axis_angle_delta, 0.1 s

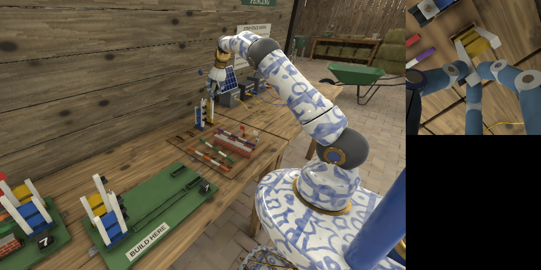R 682 -206 1055, 26 0 -96, 49 -86 13, 12, tips 0 -15 147, 11 6 146, -12 8 147. Base. Camera 37 543 1407, 59 -61 -53, -72 -69 0

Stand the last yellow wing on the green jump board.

position: -1.5 1.0 3.1; rotation: 0.19 0.19 -0.96 2.6; gripper: 0.0; thumb: 0.0 0.4 -0.1; index: -0.3 -0.1 -0.1; middle: 0.4 -0.4 -0.2
base: 0.0 0.0 0.0
